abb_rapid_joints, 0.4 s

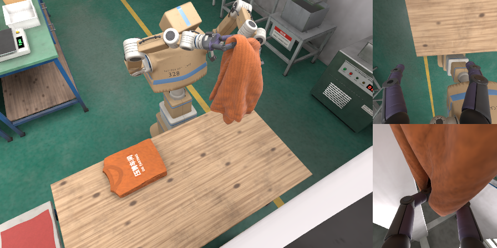R joints 148 10 -104 72 -22 -23 49, 529 16 1655, 81 47 34, -50 87 0, 3, tips 0 -6 145, 0 14 148. L joints 159 13 -146 82 -80 67 -141, 374 290 1262, 0 0 -100, 0 -100 0, 126, tips 0 75 146, 0 -74 147. Torso joints 541. Base. Camera 1070 -492 2178, -49 26 -83, 46 89 1
T_ROB_R: MoveAbsJ [148.3,9.8,-103.5,72.1,-22.4,-23.4,48.8], vmax, fine, tool0;
T_ROB_R: g_MoveTo 3.0;
T_ROB_R: Set_thumb [0.0,-5.8,145.2];
T_ROB_R: Set_index [0.0,13.8,148.0];
T_ROB_L: MoveAbsJ [159.0,13.0,-146.2,82.0,-80.3,67.4,-140.6], vmax, fine, tool0;
T_ROB_L: g_MoveTo 126.1;
T_ROB_L: Set_thumb [0.0,74.6,146.0];
T_ROB_L: Set_index [0.0,-74.1,146.5];
Set_torso [541.2];
Set_base [0.0,0.0,0.0];

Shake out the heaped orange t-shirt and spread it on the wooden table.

T_ROB_R: MoveAbsJ [144.7,15.4,-105.8,93.3,-25.2,-35.1,54.3], vmax, fine, tool0;
T_ROB_R: g_MoveTo 0.0;
T_ROB_R: Set_thumb [0.0,26.1,123.0];
T_ROB_R: Set_index [0.0,-35.9,109.6];
T_ROB_L: MoveAbsJ [159.2,12.9,-146.3,82.0,-80.4,67.5,-140.7], vmax, fine, tool0;
Set_torso [540.4];
Set_base [0.1,0.1,0.0];
